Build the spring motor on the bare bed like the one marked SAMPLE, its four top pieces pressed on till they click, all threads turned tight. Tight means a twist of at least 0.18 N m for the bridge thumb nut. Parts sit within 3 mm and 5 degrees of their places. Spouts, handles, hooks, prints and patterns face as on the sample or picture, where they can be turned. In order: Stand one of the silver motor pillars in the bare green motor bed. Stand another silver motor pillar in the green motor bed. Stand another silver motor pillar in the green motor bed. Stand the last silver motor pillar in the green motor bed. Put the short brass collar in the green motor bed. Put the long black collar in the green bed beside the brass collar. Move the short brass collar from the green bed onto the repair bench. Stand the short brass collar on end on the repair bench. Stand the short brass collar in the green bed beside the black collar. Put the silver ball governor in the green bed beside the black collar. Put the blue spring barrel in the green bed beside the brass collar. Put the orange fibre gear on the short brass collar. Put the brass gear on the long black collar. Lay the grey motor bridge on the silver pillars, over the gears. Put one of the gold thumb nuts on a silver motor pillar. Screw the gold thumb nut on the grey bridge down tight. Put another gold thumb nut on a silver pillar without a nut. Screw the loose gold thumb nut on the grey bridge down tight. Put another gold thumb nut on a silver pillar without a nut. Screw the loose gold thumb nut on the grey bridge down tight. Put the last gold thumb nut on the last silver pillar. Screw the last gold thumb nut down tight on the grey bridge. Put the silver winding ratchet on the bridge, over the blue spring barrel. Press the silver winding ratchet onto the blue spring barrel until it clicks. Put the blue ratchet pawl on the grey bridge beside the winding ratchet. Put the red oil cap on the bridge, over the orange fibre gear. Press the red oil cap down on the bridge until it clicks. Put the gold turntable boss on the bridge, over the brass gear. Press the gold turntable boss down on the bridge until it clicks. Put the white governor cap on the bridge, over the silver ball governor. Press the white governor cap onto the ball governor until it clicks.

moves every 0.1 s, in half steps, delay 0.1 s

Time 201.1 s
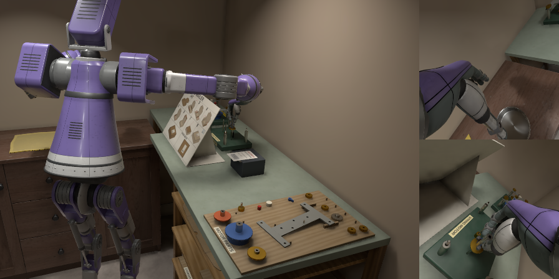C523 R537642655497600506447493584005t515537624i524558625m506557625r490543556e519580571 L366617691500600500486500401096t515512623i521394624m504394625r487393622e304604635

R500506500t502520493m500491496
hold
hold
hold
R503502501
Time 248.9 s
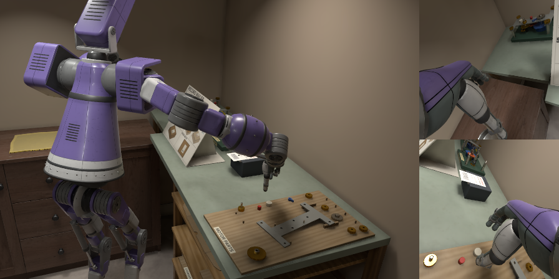C523 R557649509498600508530493595062t515508625i524585625m506585625r490541566e488575481 L402617686500600500464500407096t515512623i521394624m504394625r487393622e326604645

B484493451
B488494463
B493496476
hold
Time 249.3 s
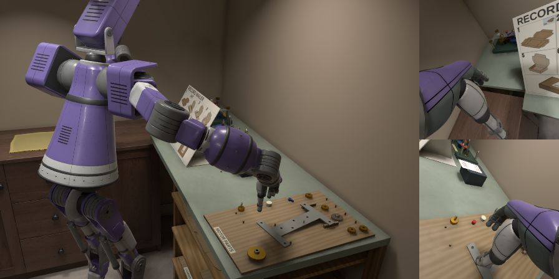C523 R549649482499600508542493590062t515508625i524585625m506585625r490541566e476576461 L420617678500600500452500412096t515512623i521394624m504394625r487393622e341604647

hold
hold
hold
hold
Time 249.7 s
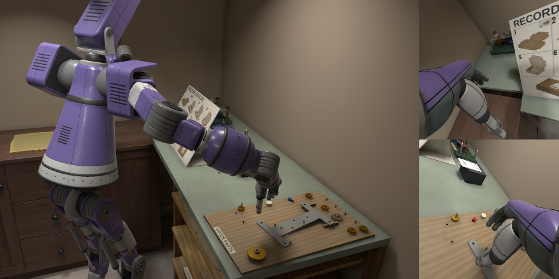C523 R549649481499600508543494590062t515508625i524585625m506585625r490541566e475576459 L421617678500600500452500413096t515512623i521394624m504394625r487393622e342604647

hold
hold
hold
R495508480498504501500
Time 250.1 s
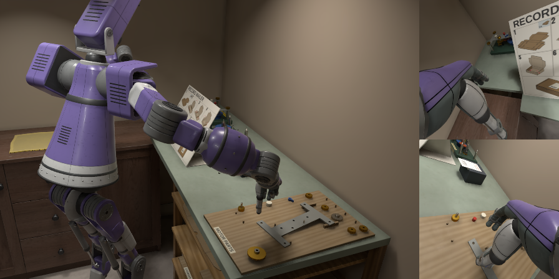C523 R549649481499600508543494590062t515508625i524585625m506585625r490541566e475575459 L421617678500600500452500413096t515512623i521394624m504394625r487393622e342604647

R489516455497510499500
R483528423494516499500
R477536401493522500500
R475540391493524500500
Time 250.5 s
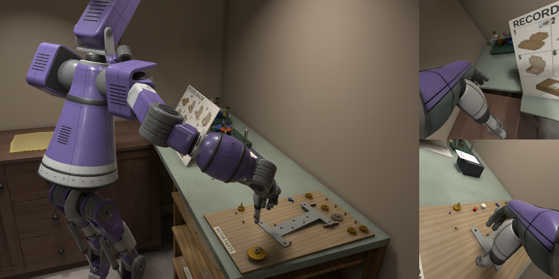C523 R547652472499600506548495587062t515508625i524586625m506585625r490541566e473577458 L421617678500600500452500413096t515512623i521394624m504394625r487393622e342604647

R476540395493522500500e487526498
R481530420494516499500
R489518448496512500500
R495508477
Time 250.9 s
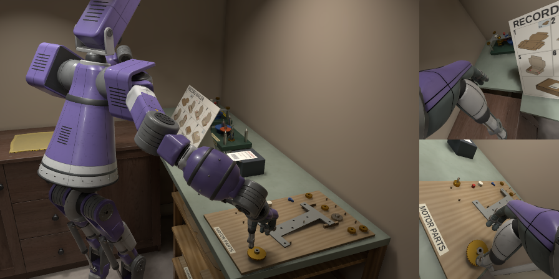C523 R542660451501600502562498579062t515508625i524586625m506585625r490541566e470583457 L421617678500600500452500413096t515512623i521394624m504394625r487393622e342604647

hold
hold
R500500500
R500504500
R502520499499500498500
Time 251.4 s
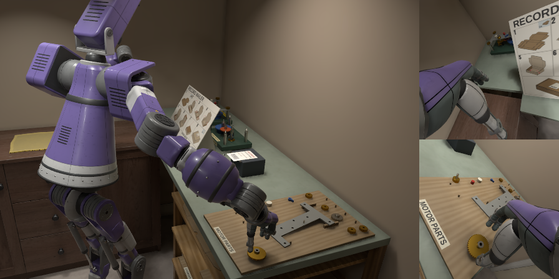C523 R542661449500600501563499578062t515508625i524586625m506585625r490541566e470584457 L421617678500600500452500413096t515512623i521394624m504394625r487393622e342604647

R502538499e502538508
R502548499
R500544500
R501526502
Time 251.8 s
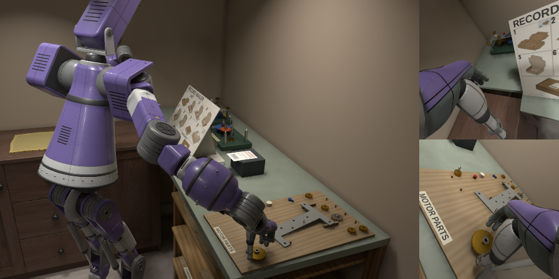C523 R542668449501600500563499578062t515508625i524586625m506585625r490541566e471590459 L421617678500600500452500413096t515512623i521394624m504394625r487393622e343604647

R501510502
hold
Rt500502500i500497500m500497500
Rt500504500i500495500m500495500
hold
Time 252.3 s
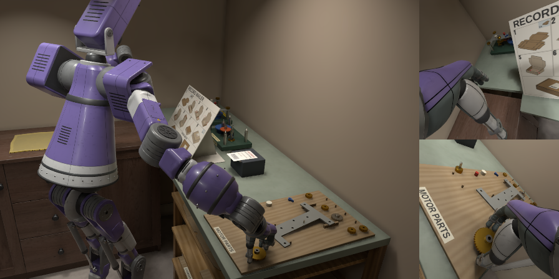C523 R542671449501600500563499578062t515508625i524585625m506585625r490541566e472593460 L421617678500600500452500413096t515512623i521394624m504394625r487393622e343604648

Rt500504500i500495500m500495500
Rt500503500i500495500m500495500
Rt500504500i500495500m501495500
Rt500502500i500499500m500499500
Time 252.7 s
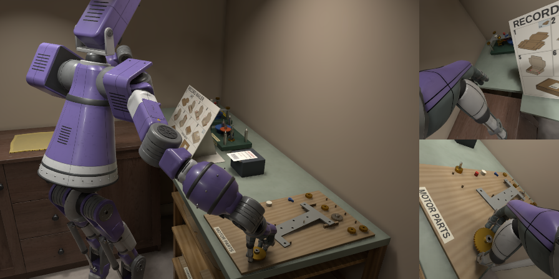C523 R542671449501600500563499578052t515511625i524579626m506579625r490541566e472593460 L421617678500600500452500413096t515512623i521394624m504394625r487393622e343604647

Rt501510499i500497500m500497499r500500499
Rt501517498i499494499m500494498r500500497
Rt501518497i499492499m500493498
Rt501518497i499489498m500490498r500500497
Rt501518497r500500497
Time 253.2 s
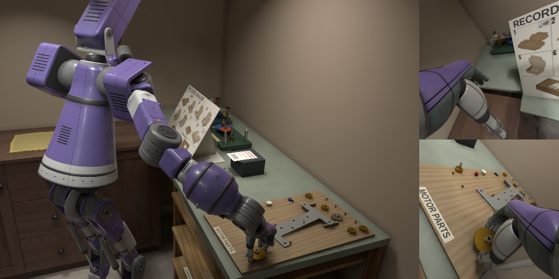C523 R542671449501600500563499578049t515514624i524578625m506578625r490541563e472593460 L421617678500600500452500413096t515512623i521394624m504394625r487393622e343604647

hold
Rr500500497
hold
R500496500i499491499r500501497
R500476500
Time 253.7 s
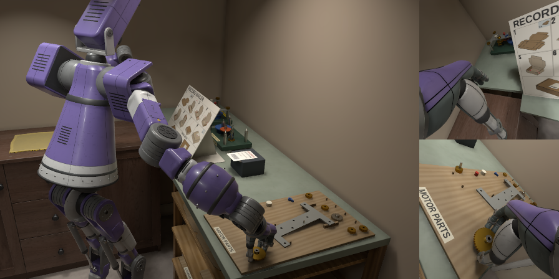C523 R542671449501600500563499578049t515513624i524577625m506577625r490541559e472593460 L421617678500600500452500413096t515512623i521394624m504394625r487393622e343604647

R501452506
R514444543500494500500r500501498
R531448584500488500500
R543456617500484500500e519452500
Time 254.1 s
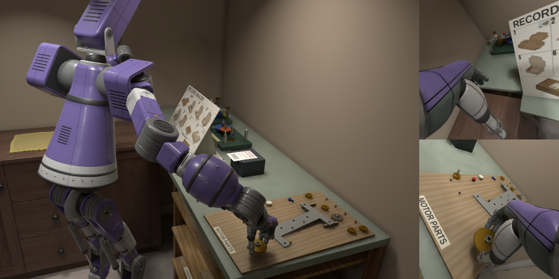C523 R543665450501600500563500578049t515513624i524578625m506577625r490542557e469587458 L421617678500600500452500413096t515512623i521394624m504394625r487393622e343604647

R545466627500484500500e532456506
R546470632500484500500e543466513
R544472630500484500500e550474521
R546470632502484499500e559480527
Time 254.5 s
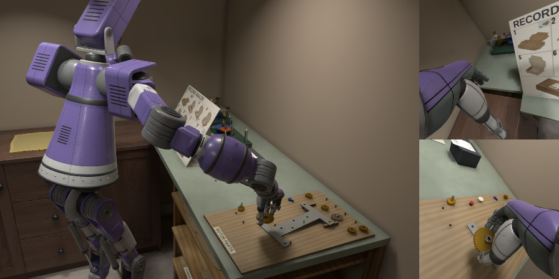C523 R552656477500600499553500585049t515513624i524578625m506577625r490542556e475578459 L421617678500600500452500413096t515512623i521394624m504394625r487393622e342604647

R547470633502484499500e563480534
R547470631502484499500e566484539
R547472631500482500500e573486549
R547470631500482500500e571494555
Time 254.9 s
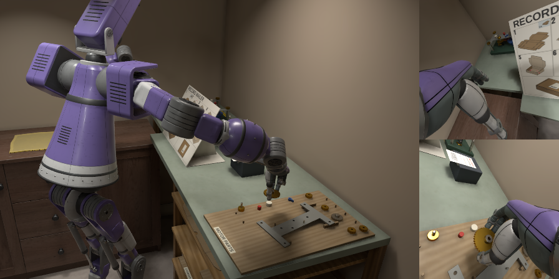C523 R561650503501600500543500590049t515513624i524578625m506577625r490542556e488574465 L421617678500600500452500413096t515512623i521394624m504394625r487393622e343604647

R544472630500484500500
R540474614502486499500
R534478597502488499500
R524484565502492499500
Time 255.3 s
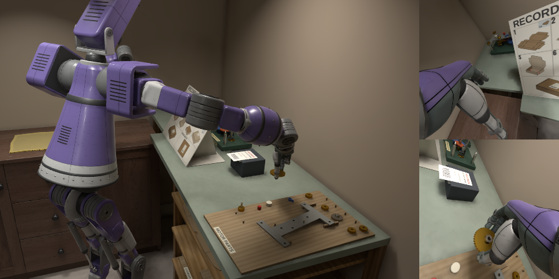C523 R569645527500600500533500594049t515513624i524578625m506577625r490542556e502573477 L421617678500600500452500413096t515512623i521394624m504394625r487393622e342604647

R514490538
R507496515500498500500
R502498503
hold
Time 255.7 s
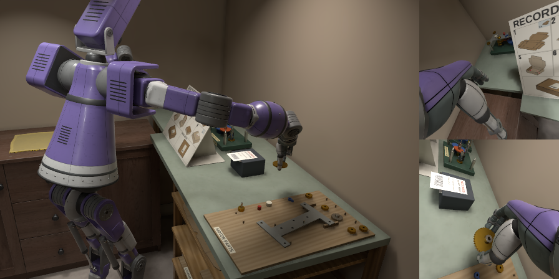C523 R574642539500600500528499596049t515513624i524578625m506577625r490542556e507574483 L421617678500600500452500413096t515512623i521394624m504394625r487393622e342604647

hold
B501500503
B502501512
B504503525
B507505539
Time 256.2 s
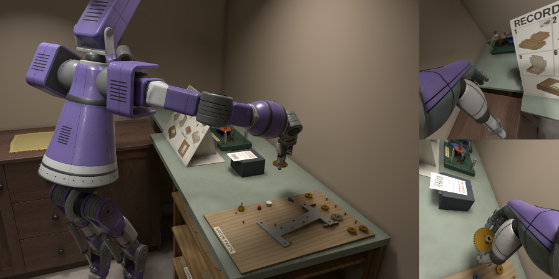C523 R574642540500600500527500596049t515513624i524578625m506577625r490542556e508574485 L420617678500600500452500412096t515512623i521394624m504394625r487393622e341604647

B509506551
B511507561
B512508571
B514508577
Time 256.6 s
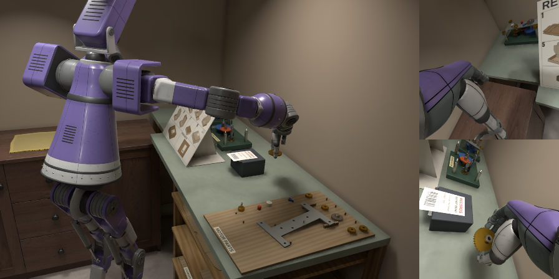C523 R573642569500600500514500599049t515513624i524578625m506577625r490542556e515574504 L401617684500600500465500406096t515512623i521394624m504394625r487393622e328604642

B514509579
B514509582
B514509580
B513508575
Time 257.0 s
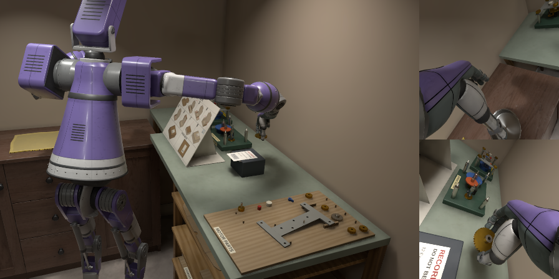C523 R563642614500600500491500600049t515513624i524578625m506577625r490542556e521574538 L370617688500600500487500401096t515512623i521394624m504394625r487393622e308604631

B512508568
B510507560
B509506550
B507504538
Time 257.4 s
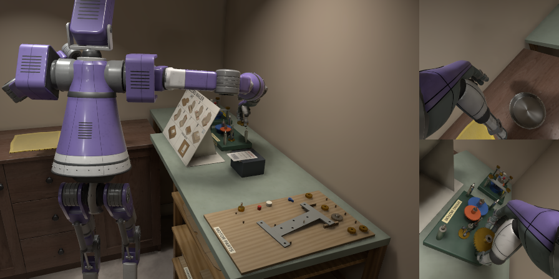C523 R546642652500600500471500596049t515513624i524578625m506577625r490542556e520574569 L342617685500600500507500400096t515512623i521394624m504394625r487393622e293604617

B504502525
B501501511
hold
hold
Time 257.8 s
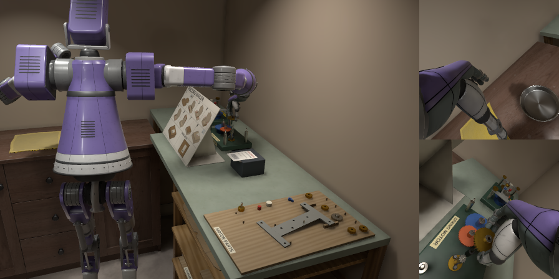C523 R537642666500600500464500593049t515513624i524578625m506577625r490542556e518574581 L331617683500600500515500401096t515512623i521394624m504394625r487393622e288604610

hold
hold
hold
hold
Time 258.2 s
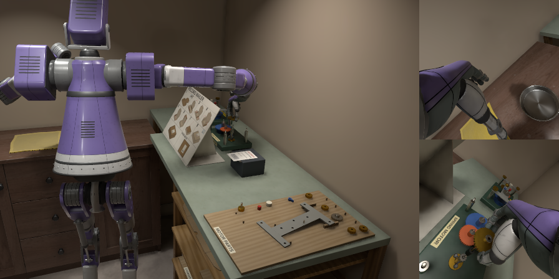C523 R537642665500600500464500593049t515513624i524578625m506577625r490542556e518574580 L331617682500600500515500401096t515512623i521394624m504394625r487393622e288604611

R502508499
R503516498500502500500
R503518498
R501512497
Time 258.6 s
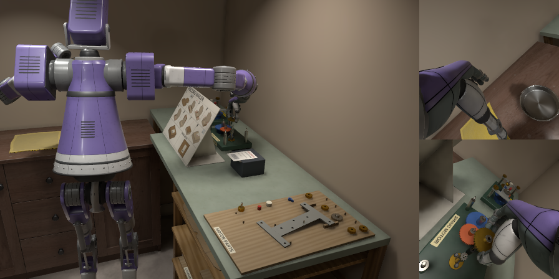C523 R538644665500600500465500594049t515513624i524578625m506577625r490542556e518574581 L331617682500600500515500401096t515512623i521394624m504394625r487393622e288604611

R500506500
R500502500
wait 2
R500500500
R500502500502500499500
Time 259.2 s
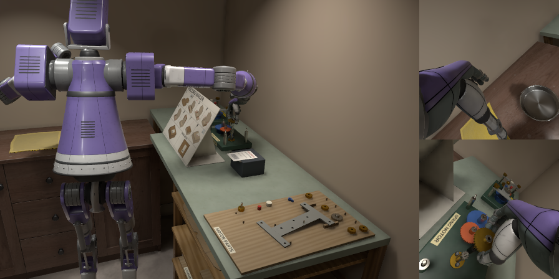C523 R538646665500600500465500594049t515513624i524578625m506577625r490542556e518574581 L331617682500600500515500401096t515512623i521394624m504394625r487393622e288604611

R501506502
R501510502
R500512500
R500512500
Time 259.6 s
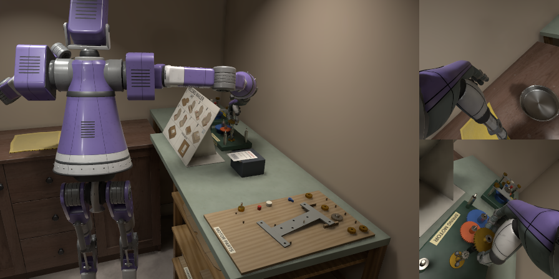C523 R538647665501600501465499594049t515513624i524578625m506577625r490542556e518575581 L331617682500600500515500401096t515512623i521394624m504394625r487393622e288604611

R500510500
R500510500
R500510500
R500512500
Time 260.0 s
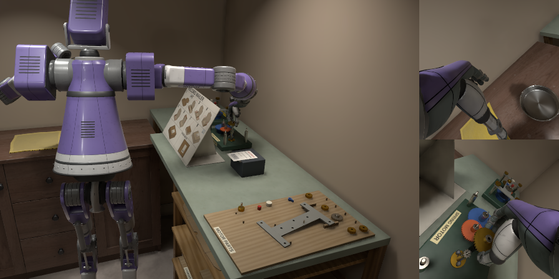C523 R538649665501600501465499594049t515513624i524578625m506577625r490542556e518575582 L331617682500600500515500401096t515512623i521394624m504394625r487393622e288604611

R500510500
hold
hold
hold
R500514500
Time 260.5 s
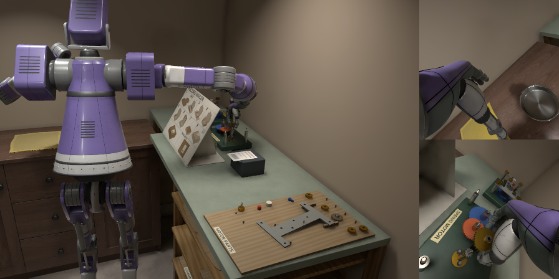C523 R538651665501600501465499594049t515513624i524578625m506577625r490542556e518575583 L331617682500600500515500401096t515512623i521394624m504394625r487393622e288604611

R500526500
R498532501
R500528500
R500516500
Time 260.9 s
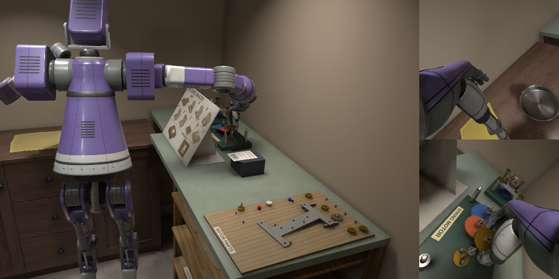C523 R538656665501600501465499594049t515513624i524578625m506577625r490542556e518576585 L331617682500600500515500401096t515512623i521394624m504394625r487393622e288604611

R500506500
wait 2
Rt500514498i499493499m500493498r500501500
Rt500505500i500498500m500498500r500501500
Rt500499500i500501500m500501500r500499500
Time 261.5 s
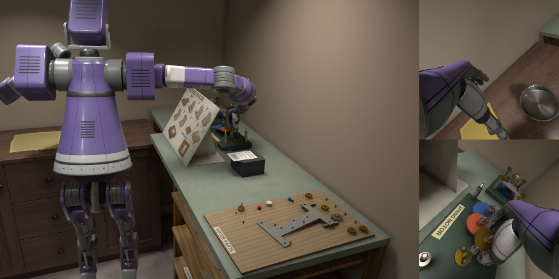C523 R538658665501600501465499594049t515513624i524578625m506577625r490543555e517576586 L331617682500600500515500401096t515512623i521394624m504394625r487393622e288604611

Rt500499500i500502500r500499500
Rt500499500i500502500m500502500
Rt500498500i500503500m500502500
Rt500497500i500504500m500503500
